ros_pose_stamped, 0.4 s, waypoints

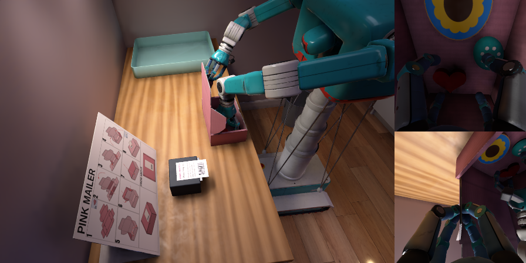R 500 -111 178, 54 35 -77, 5 89 45, 0, tips 0 -6 122, 8 0 123, 0 7 122, -7 0 123. L 456 61 37, 2 6 -100, -66 -75 -6, 88, tips 0 52 123, 49 0 123, 0 -49 123, -48 0 123. Base. Camera 605 751 795, -2 -66 -75, -99 9 -6
right_pose: {position: {x: 0.4999, y: -0.1112, z: 0.1777}, orientation: {x: 0.088, y: 0.936, z: 0.213, w: 0.266}}
right_gripper: {position: 0.0000}
right_thumb: {thumb_x: 0.0000, thumb_y: -0.0061, thumb_z: 0.1222}
right_index: {index_x: 0.0076, index_y: 0.0000, index_z: 0.1230}
right_middle: {middle_x: 0.0000, middle_y: 0.0074, middle_z: 0.1224}
right_ring: {ring_x: -0.0071, ring_y: 0.0000, ring_z: 0.1229}
left_pose: {position: {x: 0.4561, y: 0.0611, z: 0.0367}, orientation: {x: -0.934, y: 0.355, z: 0.002, w: 0.034}}
left_gripper: {position: 0.0876}
left_thumb: {thumb_x: 0.0000, thumb_y: 0.0521, thumb_z: 0.1227}
left_index: {index_x: 0.0487, index_y: 0.0000, index_z: 0.1234}
left_middle: {middle_x: 0.0000, middle_y: -0.0489, middle_z: 0.1232}
left_ring: {ring_x: -0.0484, ring_y: 0.0000, ring_z: 0.1231}
base: {forward: 0.0000, left: 0.0000, turn_left: 0.000}

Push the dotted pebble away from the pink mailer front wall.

right_pose: {position: {x: 0.4995, y: -0.1112, z: 0.1782}, orientation: {x: 0.087, y: 0.936, z: 0.212, w: 0.266}}
right_thumb: {thumb_x: 0.0000, thumb_y: 0.0220, thumb_z: 0.0991}
right_index: {index_x: -0.0324, index_y: -0.0010, index_z: 0.0819}
right_middle: {middle_x: 0.0010, middle_y: -0.0306, middle_z: 0.0824}
right_ring: {ring_x: 0.0329, ring_y: -0.0010, ring_z: 0.0719}
left_pose: {position: {x: 0.4708, y: 0.0678, z: 0.0467}, orientation: {x: -0.935, y: 0.350, z: -0.022, w: 0.051}}
left_gripper: {position: 0.0829}
left_thumb: {thumb_x: 0.0000, thumb_y: 0.0466, thumb_z: 0.1237}
left_index: {index_x: 0.0491, index_y: 0.0000, index_z: 0.1234}
left_middle: {middle_x: 0.0000, middle_y: -0.0492, middle_z: 0.1232}
left_ring: {ring_x: -0.0487, ring_y: 0.0000, ring_z: 0.1231}
base: {forward: 0.0001, left: 0.0000, turn_left: 0.000}
